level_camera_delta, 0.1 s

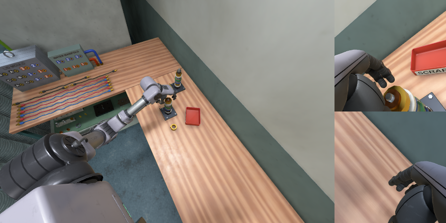R 375 777 -282, 0 100 0, 74 0 67, 96, tips 15 -12 123, 26 105 124, 5 106 125, -16 106 122, -40 102 103. L 8 693 453, 2 100 1, -90 3 -44, 61, tips 16 -9 124, 24 -85 126, 5 -85 125, -11 -40 66, -27 -38 59. Base. Head 48 62. Camera 879, 0 89 47, 100 0 0

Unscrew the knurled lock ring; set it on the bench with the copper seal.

R500500500 L500502500500500500493t499495500i500503500m500505500r500500500l500500500 B500500500 E499500
